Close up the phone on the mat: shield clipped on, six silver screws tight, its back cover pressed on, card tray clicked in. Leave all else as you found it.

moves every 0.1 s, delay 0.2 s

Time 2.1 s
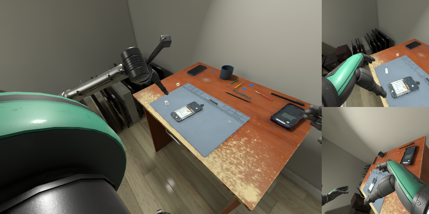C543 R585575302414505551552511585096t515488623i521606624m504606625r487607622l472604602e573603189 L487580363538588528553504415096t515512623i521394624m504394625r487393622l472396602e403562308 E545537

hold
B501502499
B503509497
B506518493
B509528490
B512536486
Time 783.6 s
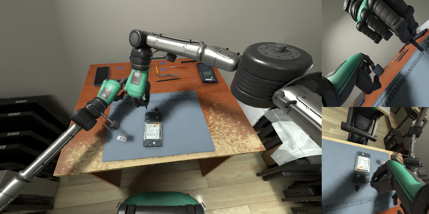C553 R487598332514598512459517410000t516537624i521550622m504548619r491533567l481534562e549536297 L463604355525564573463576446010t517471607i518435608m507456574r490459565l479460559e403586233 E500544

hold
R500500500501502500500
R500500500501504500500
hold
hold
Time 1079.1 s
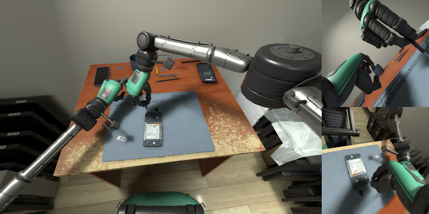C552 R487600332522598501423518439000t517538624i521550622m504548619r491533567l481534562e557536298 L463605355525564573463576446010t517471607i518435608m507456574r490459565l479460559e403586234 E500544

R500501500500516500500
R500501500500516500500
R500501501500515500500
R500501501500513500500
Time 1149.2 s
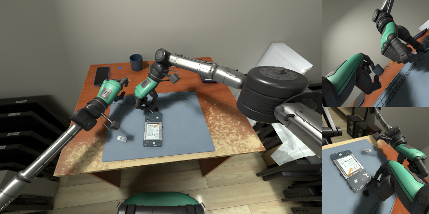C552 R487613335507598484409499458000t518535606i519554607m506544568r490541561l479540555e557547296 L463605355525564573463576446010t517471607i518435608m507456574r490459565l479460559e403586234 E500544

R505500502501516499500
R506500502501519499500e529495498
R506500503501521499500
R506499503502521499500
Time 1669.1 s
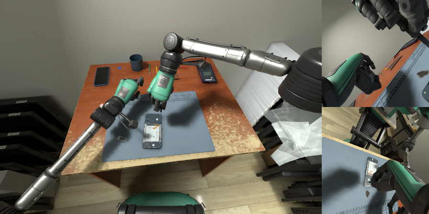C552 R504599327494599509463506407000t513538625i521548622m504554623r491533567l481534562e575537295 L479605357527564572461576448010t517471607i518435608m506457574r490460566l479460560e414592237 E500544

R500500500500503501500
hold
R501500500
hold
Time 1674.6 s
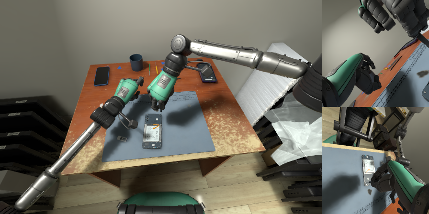C552 R504598327497599510439506421000t513538625i521548622m504554623r491533567l481534562e581537293 L479605356527564572461576448010t517471607i518435608m506457574r490460566l479460560e414592237 E500544

R499499499500504500500
hold
hold
hold
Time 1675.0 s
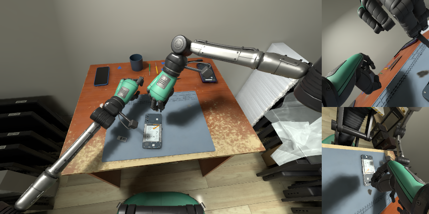C552 R503598326497599510436506423000t513538625i521548622m504554623r491533567l481534562e582537293 L479605356527564572461576448010t517471607i518435608m506457574r490460566l479460560e414592237 E500544

R500500500500502500500
R500500500500504500500e503497499
Re503496499
hold
hold
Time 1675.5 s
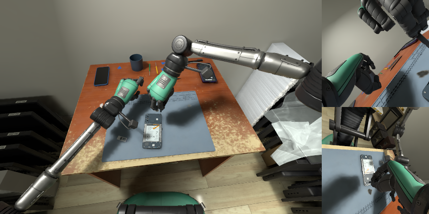C552 R503598326498599510433506426000t513538625i521548622m504554623r491533567l481534562e583536293 L479605356527564572461576448010t517471607i518435608m506457574r490460566l479460560e414592237 E500544

hold
R500500500500502500500
R500500500500503500500
R500500499500503500500
hold
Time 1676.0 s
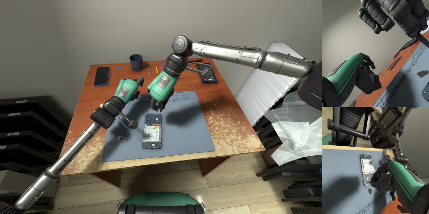C552 R503598326498599510432506427000t513538625i521548622m504554623r491533567l481534562e583536293 L479605356527564572461576448010t517471607i518435608m506457574r490460566l479460560e414592237 E500544

hold
hold
R500500500500502500500
R500500500500503500500
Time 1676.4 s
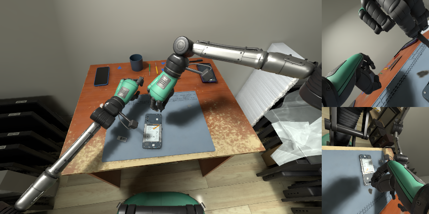C552 R503598326498599510431506428000t513538625i521548622m504554623r491533567l481534562e584536293 L479605356527564572461576448010t517471607i518435608m506457574r490460566l479460560e414592237 E500544

R500500500500503500500
hold
hold
R500499500500502500500
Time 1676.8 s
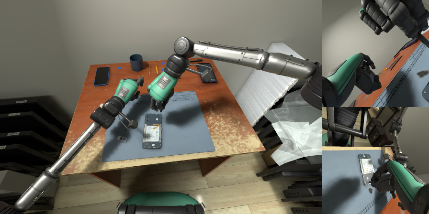C552 R503599326498599510428506430000t513538625i521548622m504554623r491533567l481534562e584536292 L479605356527564572461576448010t517471607i518435608m506457574r490460566l479460560e414592237 E500544

R500499500500503500500
R500499500500503500500
hold
hold
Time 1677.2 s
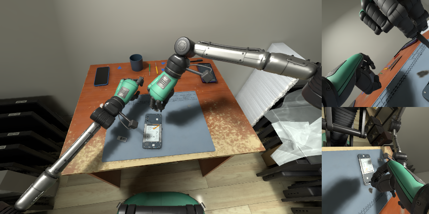C552 R503598326499599510426506433000t513538625i521548622m504554623r491533567l481534562e585536292 L479605356527564572461576448010t517471607i518435608m506457574r490460566l479460560e414592237 E500544

hold
R500501500
hold
hold
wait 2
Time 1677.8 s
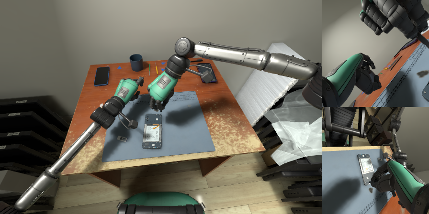C552 R503599326499599510426506433000t513538625i521548622m504554623r491533567l481534562e585536292 L479605356527564572461576448010t517471607i518435608m506457574r490460566l479460560e414592237 E500544

R500499499
R500499499500501500500
R500499500500502500500
R500499500500503500500
R500499500500504500500
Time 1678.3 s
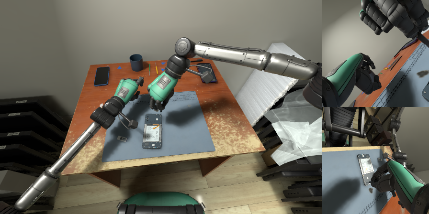C552 R503598326499599510425506434000t513538625i521548622m504554623r491533567l481534562e585536292 L479605356527564572461576448010t517471607i518435608m506457574r490460566l479460560e414592237 E500544

hold
hold
R499500499500501500500
hold
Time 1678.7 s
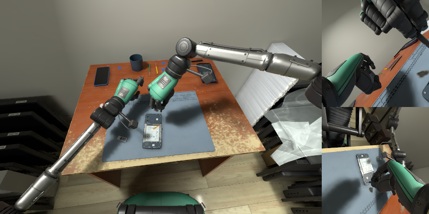C552 R503598326499599510423506437000t513538625i521548622m504554623r491533567l481534562e586536292 L479605356527564572461576448010t517471607i518435608m506457574r490460566l479460560e414592237 E500544

R500499500500498500500
R501498501501492500500
R501498501501484500500
R501499501500476500500e482500507
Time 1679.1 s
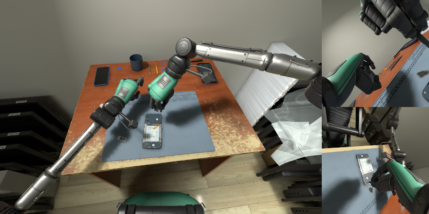C552 R503598326499599511425506434000t513538625i521548622m504554623r491533567l481534562e585536292 L479605356527564572461576448010t517471607i518435608m506457574r490460566l479460560e414592237 E500544

R502500502500466500500
R502500502500459501500
R501499502500461501500e468498509
R500499502500469500500
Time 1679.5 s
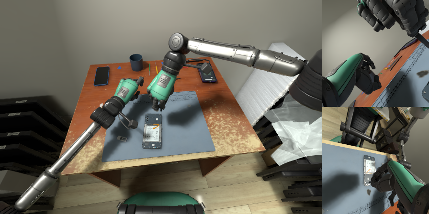C552 R504598327494599509460506409000t513538625i521548622m504554623r491533567l481534562e576537295 L479605356527564572461576448010t517471607i518435608m506457574r490460566l479460560e413592237 E500544

R500500501
R500502500500497499500
R501501500500505499500
R501501500500507500500
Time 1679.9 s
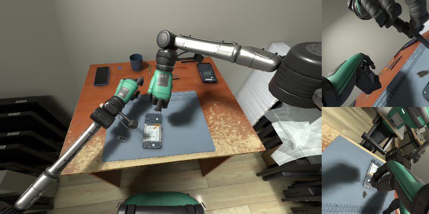C553 R504598327491599507486506401000t513538625i521548622m504554623r491533567l481534562e569536297 L479604356527564572461576448010t517471607i518435608m506457574r490460566l479460560e414592237 E500544

R500500499
R500500499
hold
hold
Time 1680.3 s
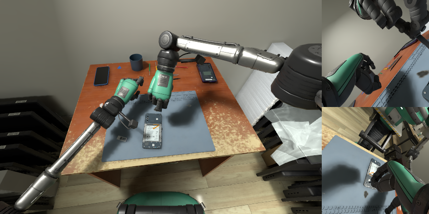C553 R504598327492599508480506402000t513538625i521548622m504554623r491533567l481534562e571536296 L479604356527564572461576448010t517471607i518435608m506457574r490460566l479460560e413592237 E500544

R500500500500502500500
R500500500500504500500
hold
hold
R500499499500502500500
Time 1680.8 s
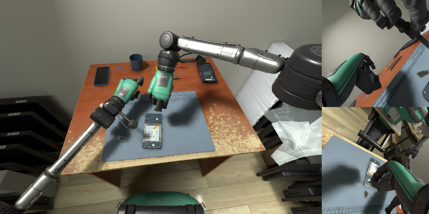C553 R504598327492599508476506403000t513538625i521548622m504554623r491533567l481534562e571536296 L479604356527564572461576448010t517471607i518435608m506457574r490460566l479460560e413592237 E500544

R500499499500504500500
hold
hold
hold
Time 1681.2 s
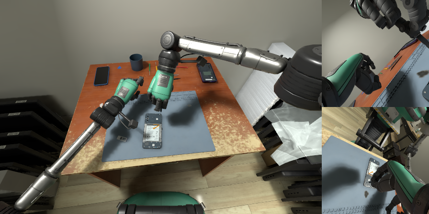C553 R504598327492599508473506404000t513538625i521548622m504554623r491533567l481534562e572536296 L479604356527564572461576448010t517471607i518435608m506457574r490460566l479460560e414592237 E500544

R500500500
hold
R500501500
hold
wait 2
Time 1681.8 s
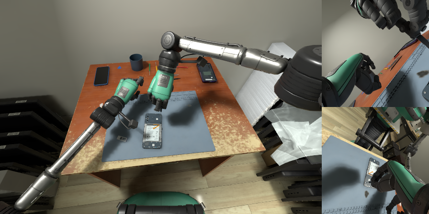C553 R504598327492599508473506404000t513538625i521548622m504554623r491533567l481534562e572537296 L479604356527564572461576448010t517471607i518435608m506457574r490460566l479460560e413592237 E500544

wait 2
R500499500
R500498500500501500500
R500499500500502500500
R500499499500504500500
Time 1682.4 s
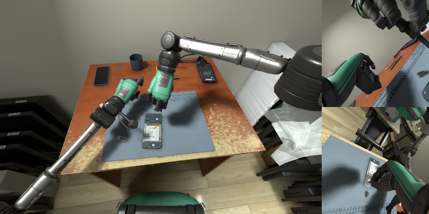C553 R504598327492599508473506404000t513538625i521548622m504554623r491533567l481534562e572537296 L479604356527564572461576448010t517471607i518435608m506457574r490460566l479460560e413592237 E500544

R500500499500504500500
R500500499500503500500
hold
hold
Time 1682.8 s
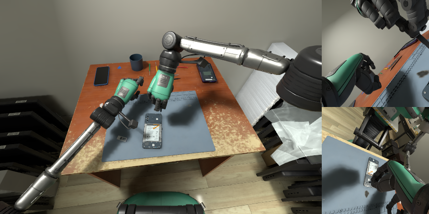C553 R504598327493599509468506405000t513538625i521548622m504554623r491533567l481534562e574537296 L479604356527564572461576448010t517471607i518435608m506457574r490460566l479460560e413592237 E500544

hold
R500499500500502500500
R500499500500504500500
hold
hold
